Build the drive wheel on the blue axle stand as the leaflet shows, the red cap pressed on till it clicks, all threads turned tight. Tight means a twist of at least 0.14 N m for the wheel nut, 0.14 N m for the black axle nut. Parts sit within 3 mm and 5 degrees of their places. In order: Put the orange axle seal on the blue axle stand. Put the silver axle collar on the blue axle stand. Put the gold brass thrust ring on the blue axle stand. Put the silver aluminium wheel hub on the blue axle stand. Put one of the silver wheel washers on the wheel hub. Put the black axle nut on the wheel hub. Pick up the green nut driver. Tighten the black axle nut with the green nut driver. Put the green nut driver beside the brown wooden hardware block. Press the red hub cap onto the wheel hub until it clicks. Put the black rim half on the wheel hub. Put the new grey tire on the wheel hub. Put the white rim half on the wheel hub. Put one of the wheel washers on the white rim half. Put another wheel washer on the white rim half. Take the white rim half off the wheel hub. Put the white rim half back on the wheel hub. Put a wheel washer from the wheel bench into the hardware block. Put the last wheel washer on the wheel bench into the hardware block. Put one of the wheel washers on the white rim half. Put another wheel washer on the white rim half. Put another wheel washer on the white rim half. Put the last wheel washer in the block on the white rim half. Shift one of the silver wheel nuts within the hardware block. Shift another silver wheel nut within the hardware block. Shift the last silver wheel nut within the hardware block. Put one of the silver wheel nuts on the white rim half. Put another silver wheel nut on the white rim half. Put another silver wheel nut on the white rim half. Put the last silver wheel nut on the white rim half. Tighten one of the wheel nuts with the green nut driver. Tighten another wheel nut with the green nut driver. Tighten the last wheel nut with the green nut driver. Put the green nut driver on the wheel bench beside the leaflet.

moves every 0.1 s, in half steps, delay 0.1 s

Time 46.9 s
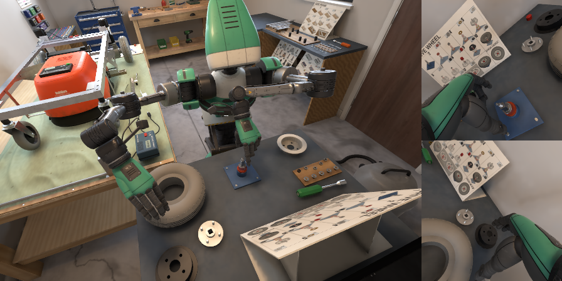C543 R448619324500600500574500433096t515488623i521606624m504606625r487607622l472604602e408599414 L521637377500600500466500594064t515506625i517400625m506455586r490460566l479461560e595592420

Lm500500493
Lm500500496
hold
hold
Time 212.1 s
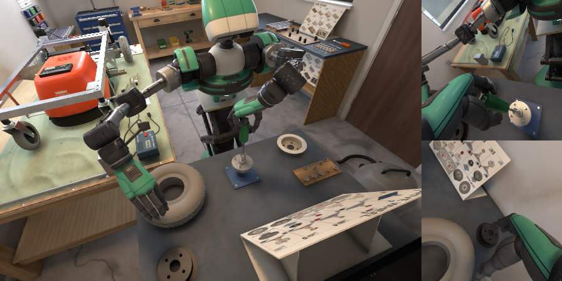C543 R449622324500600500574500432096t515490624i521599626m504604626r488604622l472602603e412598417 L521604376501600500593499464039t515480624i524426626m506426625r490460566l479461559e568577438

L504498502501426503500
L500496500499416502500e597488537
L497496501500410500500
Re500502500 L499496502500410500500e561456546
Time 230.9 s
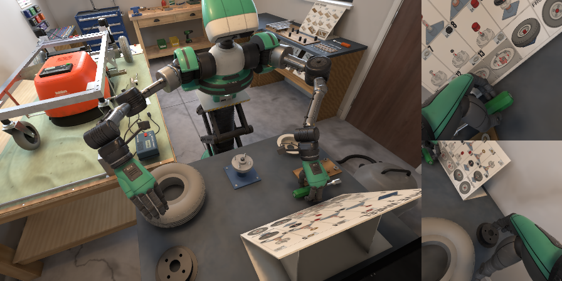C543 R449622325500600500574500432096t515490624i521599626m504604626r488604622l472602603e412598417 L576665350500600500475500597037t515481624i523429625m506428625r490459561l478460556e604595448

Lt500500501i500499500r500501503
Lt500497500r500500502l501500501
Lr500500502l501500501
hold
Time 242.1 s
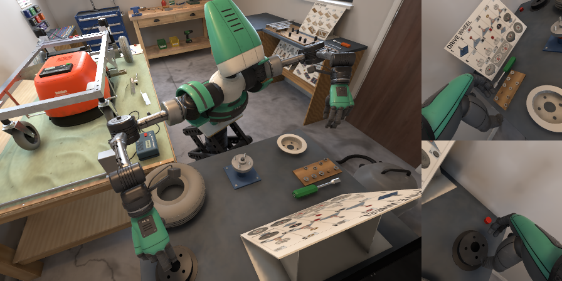C543 R461636293500600501542501409049t515516625i523579626m506580625r490540566l478539560e410609388 L604624403500600500515500599044t516483624i523424625m506424625r490460566l478461559e623597506

R542542407497536500500t501511498i500493499m500493499r500500499l501501499
R541542408497534500500t500500499i500499500m500499500l501500500
R539542409499534501500t500499500i501500500m500499500r500499500e596532440
R538540414499532501500t499497501r500500501e602516446
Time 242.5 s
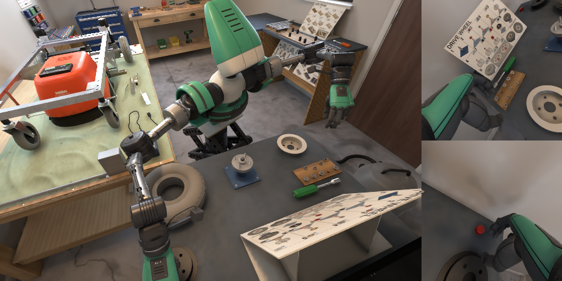C543 R469645273500600501518501402041t515519624i523575625m506576625r490540566l479539559e425618372 L604624403500600500515500599044t516483624i523424625m506424625r490460566l478461559e623597506

R534530429497528500500e590508460
R523520449497520500500t500501500
R511512472497512500500i499500500
hold
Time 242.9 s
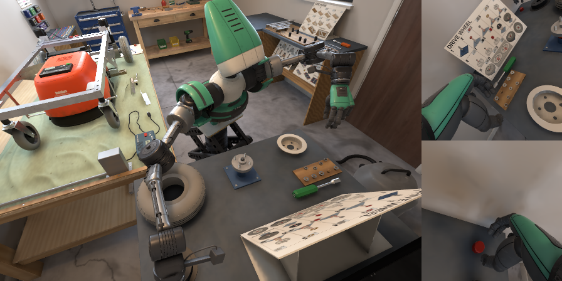C543 R474651260500600501501501400042t515518624i524575625m506575625r490540567l479539560e443620362 L605624403500600500515500599044t516483624i523424625m506424625r490460566l478461559e623597506

R500500497
hold
hold
R499516504
R497534506
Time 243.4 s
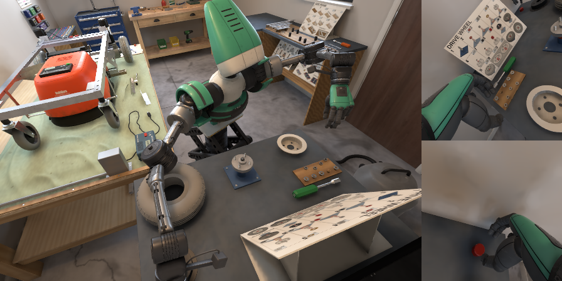C543 R475652259500600500500500400042t515519624i523575625m506575625r490540567l479539560e446620362 L605624403500600500515500599044t516483624i523424625m506424625r490460566l478461559e623597506

R497546506499500501500
R500546503
R499538501
R499526501
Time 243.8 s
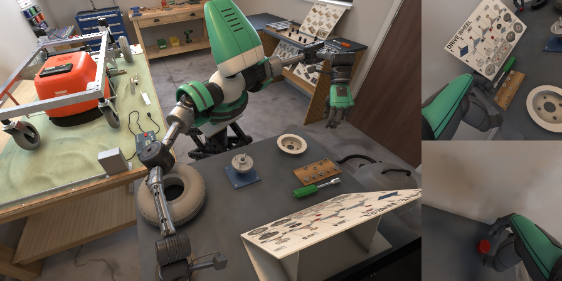C543 R474660260499600499500499400042t515519624i523575625m506575625r490540567l479539560e443623363 L604624403500600500515500599044t516483624i523424625m506424625r490460566l478461559e623597506

R500512500
hold
hold
hold
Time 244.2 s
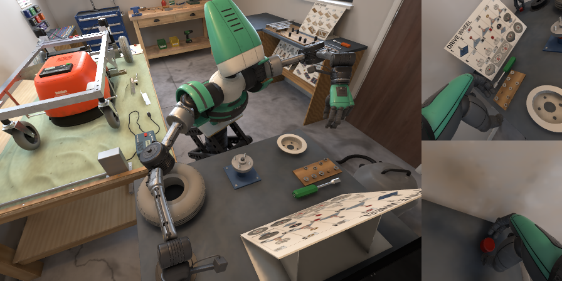C543 R474664260500600500500500400042t515519624i523575625m506575625r490540567l479539560e442624363 L605624403500600500515500599044t516483624i523424625m506424625r490460566l478461559e623597506

hold
Rt500502500i500498500m500498500
Rt500504500i500495500m500495500
Rt500504500
Rt500504500i500495500m500495500
Rt500504500i500495500m500495500
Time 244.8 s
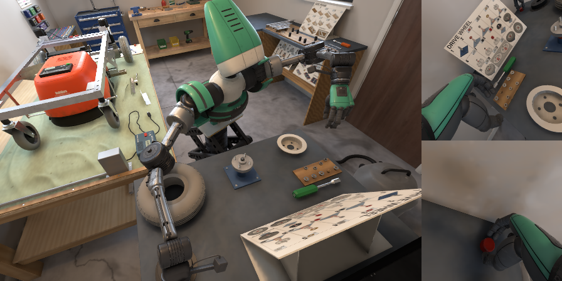C543 R474664260500600500500500400034t515522624i523571625m506571625r490540567l479539560e442624363 L605624403500600500515500599044t516483624i523424625m506424625r490460566l478461559e623597506

Rt500504500i500495500m500495500
Rt500504500i500495500m500495500
Rt500499500i500495500m500495500
Rt500505499i500498499m500498499r500500499
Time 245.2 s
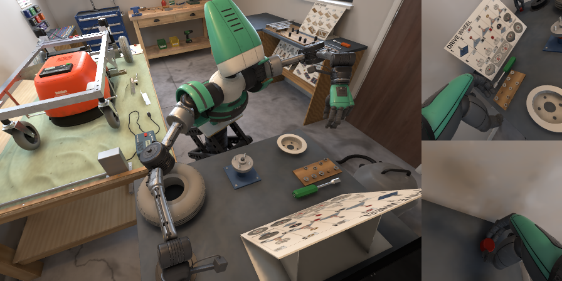C543 R474664260500600500500500400026t515525625i524566626m506565625r490540567l479539560e442624363 L605624403500600500515500599044t516483624i523424625m506424625r490460566l478461559e623597506

Rt501517496i499494498m500495497r500500497l500501498
Rt503528491i499490496m500491495l500500497
Rt503528490i498488496m499488495r500500497l501500497
Ri498486496m499487495r500500497l501500497
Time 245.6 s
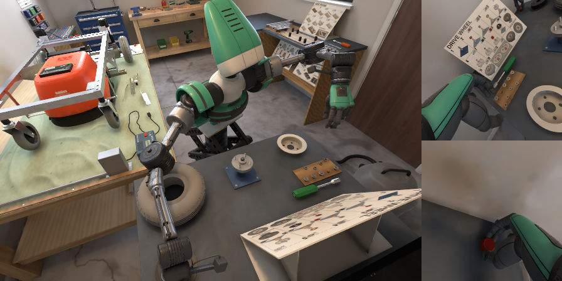C543 R474664260500600500500500400022t515528624i524565625m506565625r490540564l479539557e442624363 L605624403500600500515500599044t516483624i523424625m506424625r490460566l478461559e623597506

Rr500500497
Rr500500497l500500498
Ri498485495m500486495r500500497l500500498
hold
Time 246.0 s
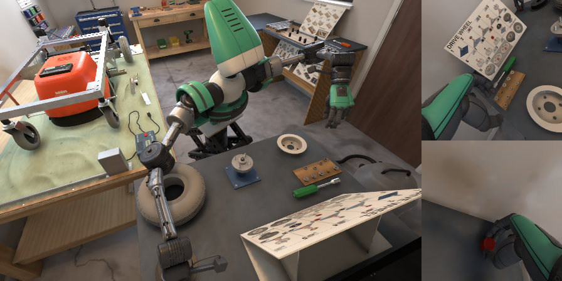C543 R474664260500600500500500400022t515528624i524565625m505565625r490540560l479539554e442624363 L605624403500600500515500599044t516483624i523424625m506424625r490460566l478461559e623597506

R499496501r500501497l500501498
R499486501
R500472500
R500464500t503526491r499501499l500501499
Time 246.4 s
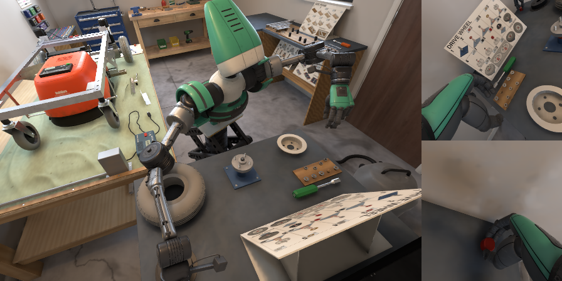C543 R474662260500600500500500400022t515528624i524565625m506564625r491541557l479540552e442624363 L605624403500600500515500599044t516483624i523424625m506424625r490460566l478461559e623597506

R501462501
R501460504
R503456508r500502499l500501499
R507450527500496500500
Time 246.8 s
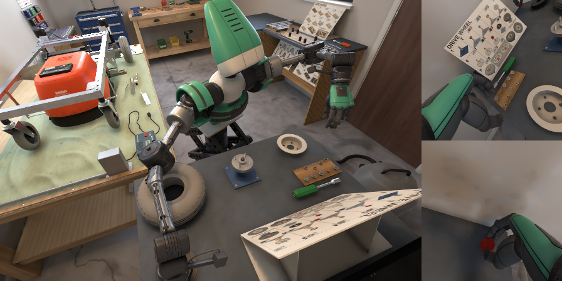C543 R474654260500600500500500400022t515528624i524564625m506564625r490542557l478541551e443622363 L605624403500600500515500599044t516483624i523424625m506424625r490460566l478461559e623597506

R513450549500494500500
R520456574501492499500
R527464592503488500500
R530468600503488500500
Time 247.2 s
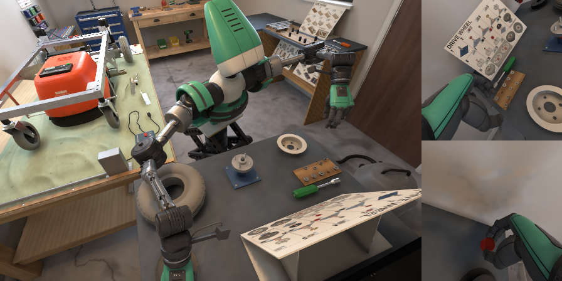C543 R478645271500600499504499400022t515528624i524564625m506564625r490543556l478542550e436620366 L605624403500600500515500599044t516483624i523424625m506424625r490460566l478461559e623597506

R531470602503488500500
R530470600501488499500
R530470600501486499500
R528470602503486500500
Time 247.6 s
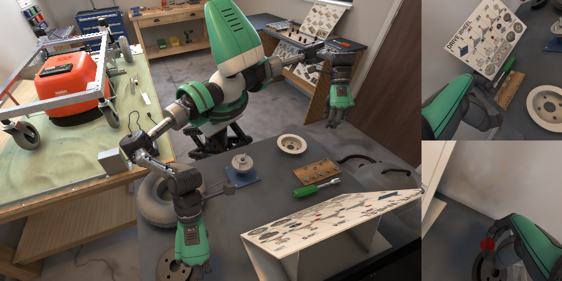C543 R485638292500600499513499401022t515528624i524564625m506564625r490543556l478542550e424617373 L605624403500600500515500599044t516483624i523424625m506424625r490460566l478461559e623597506

R531470602503488500500
R531470602503488500500
R531470602503486500500
R530468600503486500500
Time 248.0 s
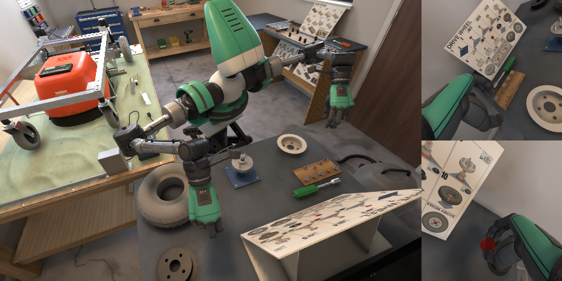C543 R492632312499600499522499402022t515528624i524564625m506564625r490543556l478542550e418613378 L605624403500600500515500599044t516483624i523424625m506424625r490460566l478461559e623597506

R530468600501488499500
R530470598501488499500
R528472593503488500500
R523478573503490500500
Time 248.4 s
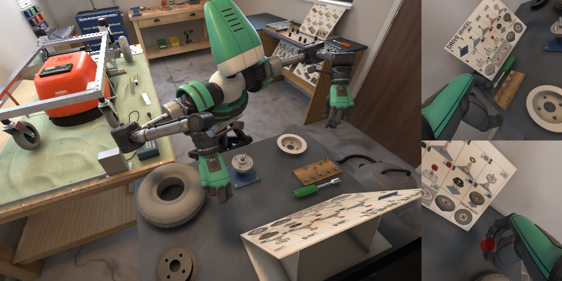C543 R499626332500600499530499405022t515528624i524564625m506564625r490543556l478542550e416612380 L605624403500600500515500599044t516483624i523424625m506424625r490460566l478461559e623597506

R516484552503494500500
R509492528
hold
hold
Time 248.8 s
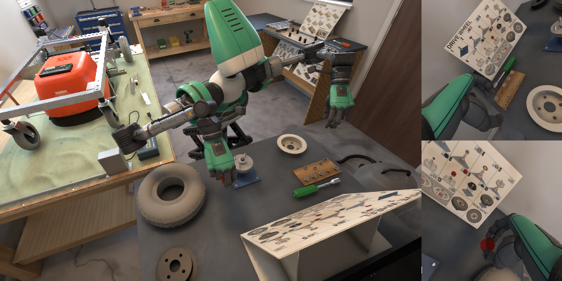C543 R502623341500600500533500406022t515528624i524564625m506564625r490543556l478542550e417612379 L605624403500600500515500599044t516483624i523424625m506424625r490460566l478461559e623597506

R500498500500498500500
hold
hold
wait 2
R503500500
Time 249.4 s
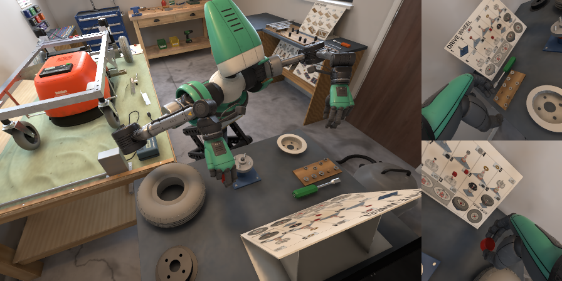C543 R502623341500600500534500406022t515528624i524564625m506564625r490543556l478542550e417612379 L605624403500600500515500599044t516483624i523424625m506424625r490460566l478461559e623597506

R506500500 B500500498
R510500499500498500500 B499501495
R513500496 B498502493
R517498497500496500500 B498502491
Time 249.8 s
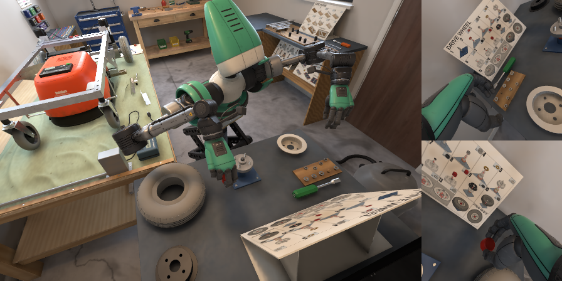C543 R502623341500600500534500406022t515528624i524564625m506564625r490543556l478542550e418612378 L604624402500600500516500599044t516483624i523424625m506424625r490460566l478461559e623597505

R523498497500494500500 B497503489
R527498492500494500500e522502480 B497503486
R529500492500494500500 B496504484
R534498493499494499500 B496504483
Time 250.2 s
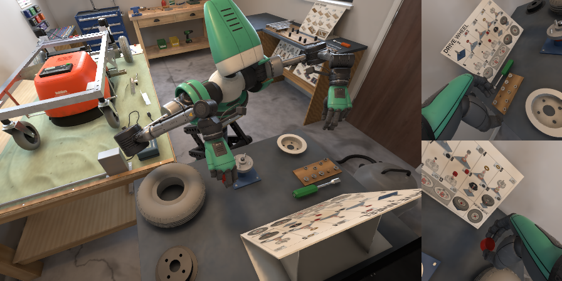C543 R502623341499600500534500406022t515528624i524564625m506564625r490543556l478542550e419614379 L601624400500600500520500598044t516483624i523424625m506424625r490460566l478461559e624597503

R536502492500492500500 B496504481
R540498490500492500500 B496504480
R543500490500492500500 B495505478
R545500490498492499500t504526491i497485495m500487494 B495506477
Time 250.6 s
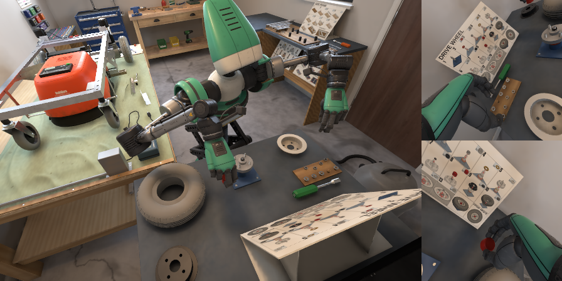C543 R502623341499600500534501406022t515528624i524564625m506564625r490543556l478542550e420615380 L597624397500600500525500597044t516483624i523424625m506424625r490460566l478461559e625597499

R546498494498490499500 B495506476
R547498491498490499500 B494506476
R548500489500490500500e540500477 B494505476
R547500489500490500500 B494505475
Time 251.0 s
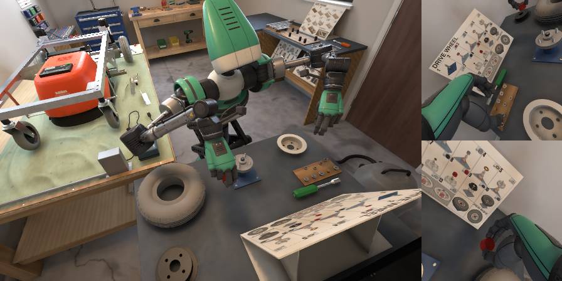C543 R502623341500600500534500406022t516528624i524565625m506564625r490543556l478542550e421617383 L591624394500600500532500595044t516483624i523424625m506424625r490460566l478461559e626597493

R547500489500490500500 B495506475
R547500488501490498500 B495506475
R546498491499492497500 B495506476
R546500491498492499500 B495505477
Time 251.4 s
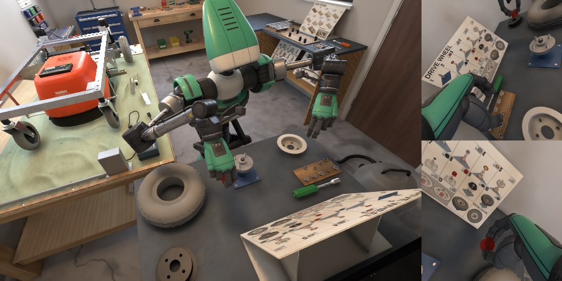C543 R502623341500600501534501406022t516528624i524565625m506564625r490543556l478542550e423617386 L584624390500600500539500592044t516483624i523424625m506424625r490460566l478461559e627597487

R543500490498490499500 B495505478
R540498491500492500500 B495504479
R536498492500492500500 B495504481
R533498493500494500500 B496504483
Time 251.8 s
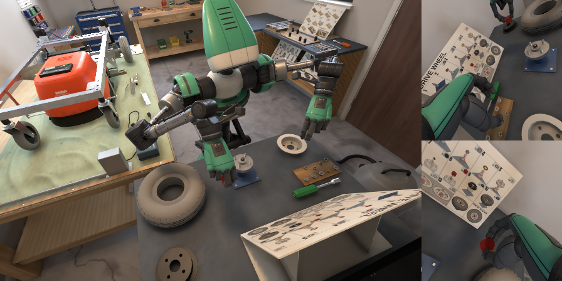C543 R502623341500600500534500406022t516528624i524565625m506564625r490543556l478542550e424618390 L578624388500600500544500590044t516483624i523424625m506424625r490460566l478461559e627597481

R530500493498494499500 B497504484
R528500494498494499500t501526491 B497504486
R522500495500496500500 B497503488
R517500497500496500500 B497502490
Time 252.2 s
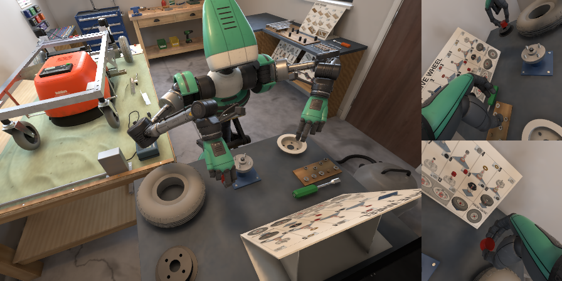C543 R502623341500600500534500406022t516527624i524564625m506564625r490543556l478542550e425618393 L575624386500600500548500588044t516483624i523424625m506424625r490460566l478461559e627597477

R512498497 B498501492
R508500497 B499501495
hold
hold
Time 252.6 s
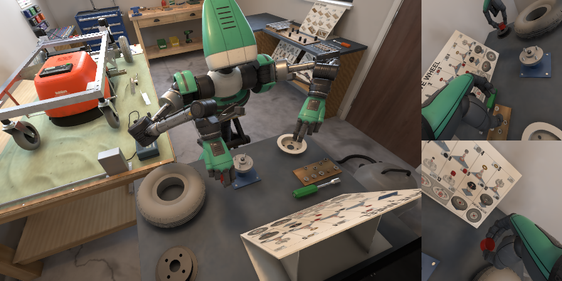C543 R501623341500600500533500406022t515527624i524564625m506564625r490543556l478542550e425618395 L572624386500600500550500587044t516483624i523424625m506424625r490460566l478461559e627597476

R502498501
hold
hold
hold
R509504519
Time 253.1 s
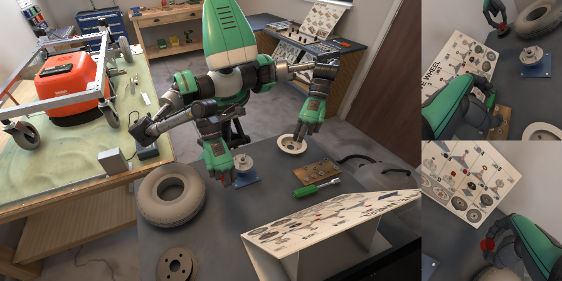C543 R502623341500600500533500406022t515527624i524564625m506564625r490543556l478542550e425618395 L573624386500600500550500587044t516483624i523424625m506424625r490460566l478461559e627597476

R516508542
R527512567
R533514583
R538518591
